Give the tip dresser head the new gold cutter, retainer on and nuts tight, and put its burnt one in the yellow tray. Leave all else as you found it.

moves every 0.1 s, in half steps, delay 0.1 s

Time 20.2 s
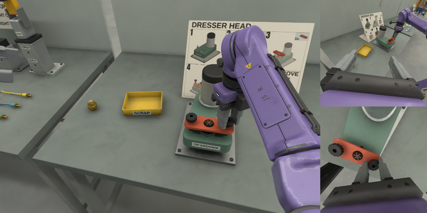C541 R541604346500600500590500544030e540570265 L411555359586538533534505406094e290563311

R500498498500358500500
R500498498500358500500
R500498498500358500500e502504502
R500498500500366500500
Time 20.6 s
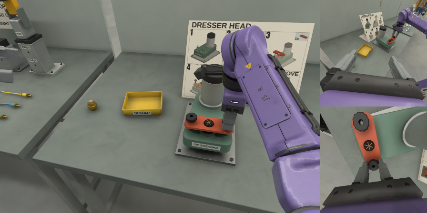C541 R541603346500600500511500599030e540570265 L411555359586538533534505406094e290563311

R500498500500408500500
R500498498500456500500
hold
hold
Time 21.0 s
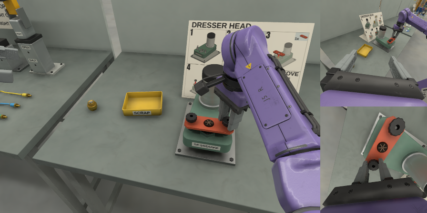C541 R541603346500600500460500592030e540571265 L411555359586538533534505406094e290563311

hold
R500498498500550500515
R500498500500600500510
R500498500500636500500
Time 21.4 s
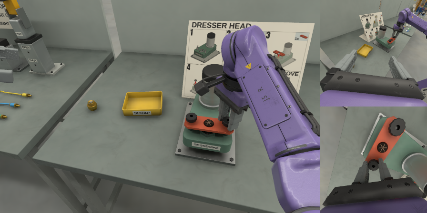C541 R541603346500600500466500594039e540571265 L411555359586538533534505406094e290563311

R500500500500642500500
R500502500500642500500
R500500500500642500500
R500500500502640500500
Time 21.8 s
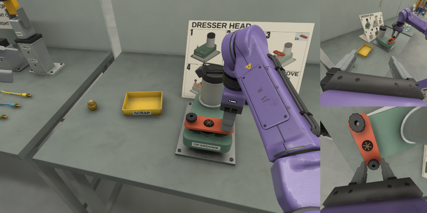C541 R541603346500600500560500580040e540573266 L411555359586538533534505406094e290563311

R500500500502642500500
R498500500500642500500
R498500500500642500500
R500500500500642500500
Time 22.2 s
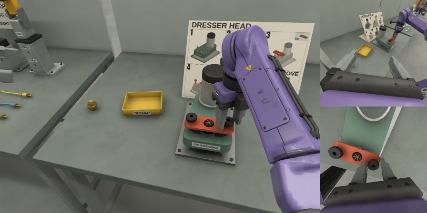C541 R541603346500600500599500514040e541574266 L411555359586538533534505406094e290563311

R500500500500642500500
R500500500500642500500
R500500500500640500500e499496496
R500500500500642500500
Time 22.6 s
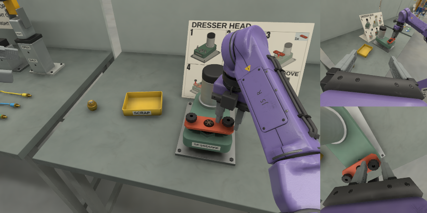C541 R541603346500600500573500431040e541575267 L411555359586538533534505406094e290563311

R500498500500642500500
R500500500500642500500e500500500
R500500500500642500500
R500500500500642500500
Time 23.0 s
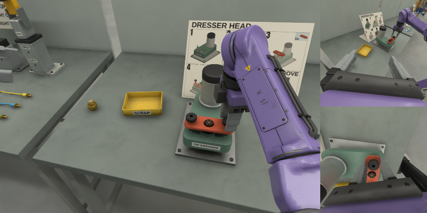C541 R541603346500600500481500402040e541575266 L411555359586538533534505406094e290563311

R500500500500642500500e500498500
R500500500500642500500
R498498500500642500500
R498500498500642500500e500500500
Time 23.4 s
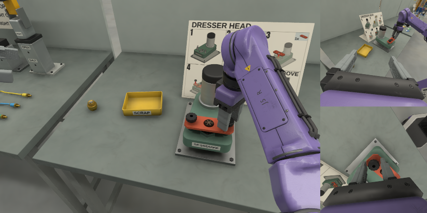C541 R541603346500600500417500445040e541575266 L411555359586538533534505406094e290563311

R500500500500632500500
R500500500500592500500
R500500500500536502486
R500500500500462500500
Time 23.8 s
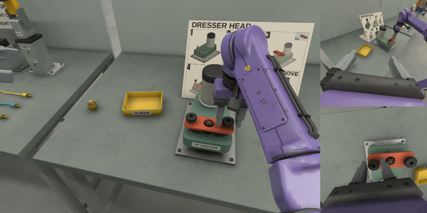C541 R541603346500600500402500522040e541575267 L411555359586538533534505406094e290563311

R500500500500404500500
R500500500500368500500
R500500500500358500495
R500500500500358500500
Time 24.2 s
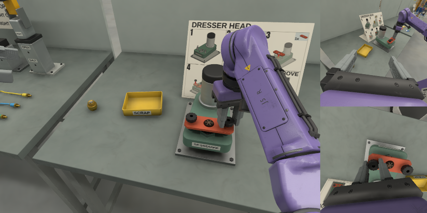C541 R541603346500600500406500467031e541574266 L411555359586538533534505406094e290563311

R500500500500358500500
R500500498500358500500
R500500498500358500500
R500500498500358500500
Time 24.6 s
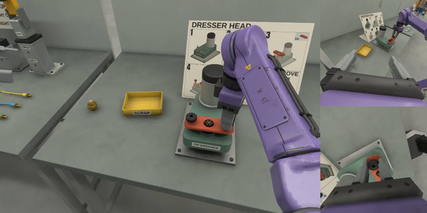C541 R541603346500600500457500410030e540573266 L411555359586538533534505406094e290563311

R500500500500358500500
R500500500500358500500
R500500500500358500500
R500500498500358500500
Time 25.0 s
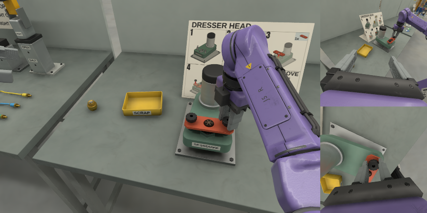C541 R541603346500600500543500410030e540571265 L411555359586538533534505406094e290563311

R500500498500358500500
R500500498500358500500e500500500
R500500498500358500500
R500500498500358500500e502506502
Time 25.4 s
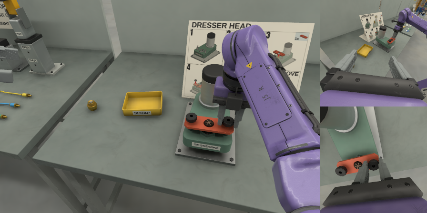C541 R541603346500600500598500478030e540570265 L411555359586538533534505406094e290563311

R500500498500358498500
R500500498500358500500
R500500500500358500500
R500498500500358500500e500502500
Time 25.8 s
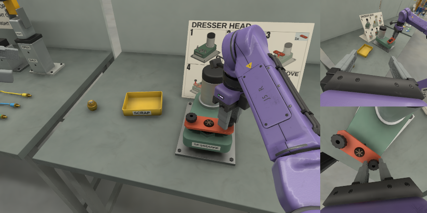C541 R541603346500600500578500563030e540570265 L411555359586538533534505406094e290563311

R500498498500358500500
R500498498500358500500
R500498498500366500500
R500498498500408500500
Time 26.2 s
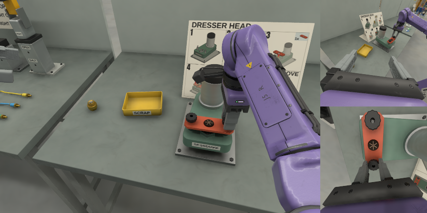C541 R541603346500600500499500600030e540570265 L411555359586538533534505406094e290563311

hold
hold
hold
R500500498500550500515
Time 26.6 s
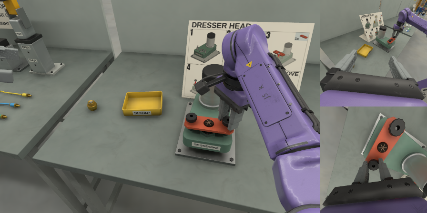C541 R541603346500600500460500592030e540569265 L411555359586538533534505406094e290563311

R500500498500600500510
R500500498500636500500
R500500500500642500500
R500500502500642500500
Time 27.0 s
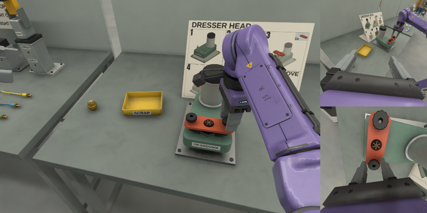C541 R541603346499600500519500598040e540571265 L411555359586538533534505406094e290563311

R500500502500642500500
R500498500500642500500
R500498500500642500500
R500500500500640500500
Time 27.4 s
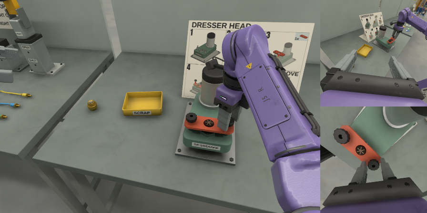C541 R541603346500600500589500546040e540572266 L411555359586538533534505406094e290563311

R500500500500640500500
R500500500500642500500
R498500500500642500500
R500500500500642500500
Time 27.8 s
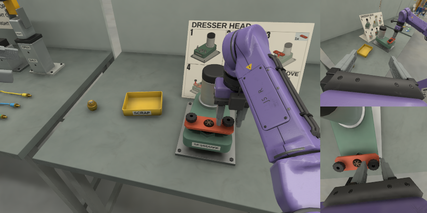C541 R541603346500600500592501460040e541574266 L411555359586538533534505406094e290563311

R500500500500642500500
R500500500500642500500
R500500500500642500500e500498500
R500500500500642500500
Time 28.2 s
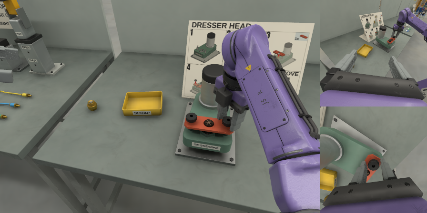C541 R541603346500600501525501403040e541575266 L411555359586538533534505406094e290563311

R500500500500642500500
R498500500500640502500e498496498
R500500500500640502500
R500500500500642500500
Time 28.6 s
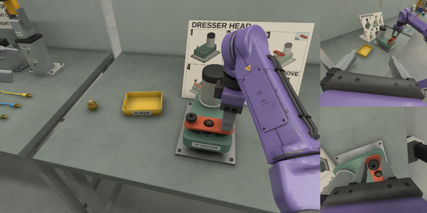C541 R541603346500600501450500414040e541575266 L411555359586538533534505406094e290563311

R500500498498634500500e500498500
R500500500500592500500
R500500500500536500486
R500500500500462500500
